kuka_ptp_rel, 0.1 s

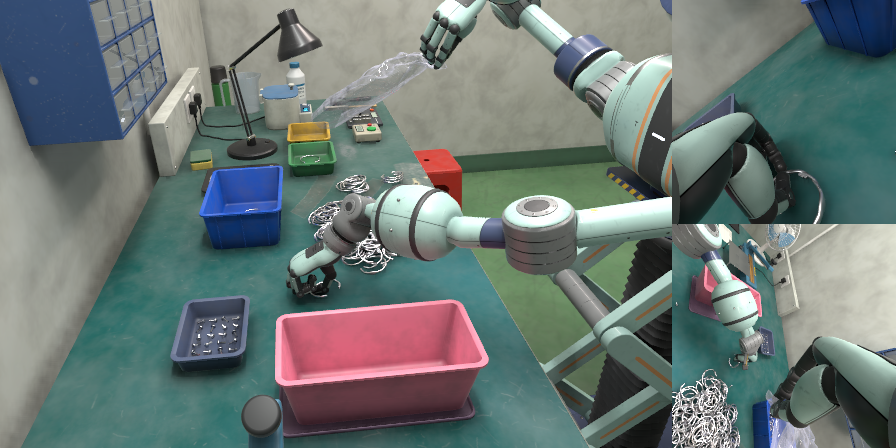R joints 142 62 -95 122 -80 79 -172, 436 -231 406, 33 -30 -89, 68 74 1, 0, tips 17 38 125, 20 51 126, 4 47 126, -13 47 122. L joints 79 -6 -92 43 50 -58 61, 716 -69 -5, 1 0 -100, -100 1 -1, 0, tips 18 -39 106, 19 -53 107, 6 -44 68, -10 -40 60. Torso joints 279. Camera 712 765 629, -6 -87 -49, -100 9 -4

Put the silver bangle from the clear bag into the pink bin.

R: PTP_REL {A1 0.00, A2 0.08, A3 -0.01, A4 0.15, A5 -0.04, A6 -0.03, A7 0.07}
R: GRIP(0.2)
L: PTP_REL {A1 0.42, A2 0.28, A3 -0.22, A4 0.63, A5 0.33, A6 -0.29, A7 0.22}
L: GRIP(0.2)
L: SET_thumb({thumb_x 0.4, thumb_y -1.4, thumb_z -0.4})
L: SET_middle({middle_x 0.0, middle_y 0.0, middle_z -1.5})
